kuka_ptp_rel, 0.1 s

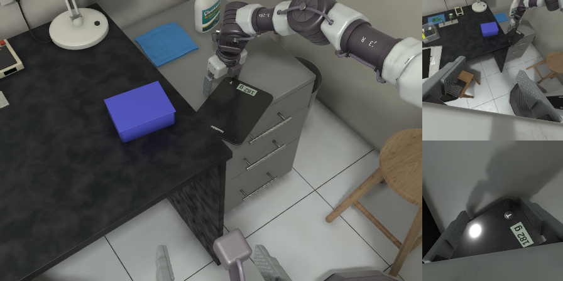R joints 73 66 -120 40 -42 20 -44, 408 -726 23, 11 -16 -98, -82 -57 0, 104. L joints 114 43 -72 105 -61 31 -97, 496 33 545, 15 -77 -62, -98 -2 -21, 104. Torso joints 589. Camera 512 229 1038, -4 -59 -81, -100 8 0

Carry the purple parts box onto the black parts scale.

; hold
